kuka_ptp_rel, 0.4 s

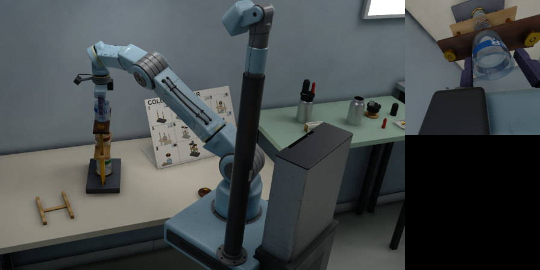R joints -12 53 -29 57 -3 90 96, 718 -1 330, -1 -1 -100, -72 70 0, 67. Torso joints 567. Base. Camera -628 1089 1159, 54 -69 -49, -76 -64 6

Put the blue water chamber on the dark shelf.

PTP_REL {A1 0.59, A2 0.65, A3 0.06, A4 -1.60, A5 -0.37, A6 1.11, A7 -0.40}
GRIP(72.0)
